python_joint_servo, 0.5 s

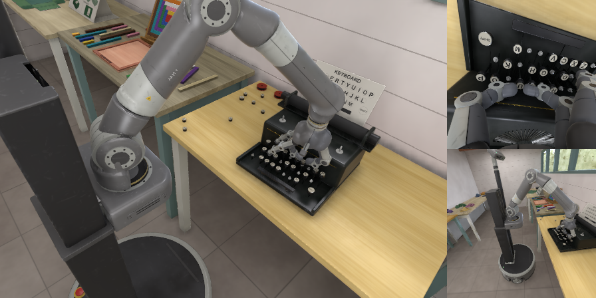R joints 21 32 -10 101 4 53 -161, 578 -243 88, 12 9 -99, -27 96 5, 9, tips 0 -20 158, 30 111 168, 0 13 160, -30 111 168. Torso joints 683. Base. Camera -136 -575 784, 52 53 -67, 74 -67 5
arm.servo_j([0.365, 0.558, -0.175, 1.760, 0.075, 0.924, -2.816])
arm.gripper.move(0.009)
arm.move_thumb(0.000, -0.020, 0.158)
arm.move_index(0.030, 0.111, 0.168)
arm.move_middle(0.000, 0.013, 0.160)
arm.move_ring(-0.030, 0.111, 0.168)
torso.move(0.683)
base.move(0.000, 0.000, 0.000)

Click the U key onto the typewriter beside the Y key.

arm.servo_j([0.365, 0.556, -0.176, 1.758, 0.072, 0.929, -2.815])
arm.gripper.move(0.014)
arm.move_thumb(0.000, -0.023, 0.158)
arm.move_middle(0.000, 0.015, 0.160)
